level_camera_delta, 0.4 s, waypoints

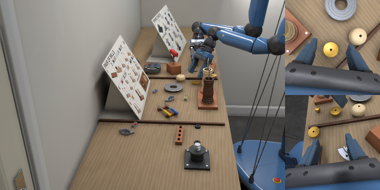R 292 717 1868, -7 57 -82, -100 0 9, 60. L 252 729 1697, -44 87 -25, -48 1 88, 70. Base. Camera 1614, -2 45 89, 100 4 0

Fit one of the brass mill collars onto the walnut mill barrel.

R500500499500500500500 L501539501500500500488 B500500500
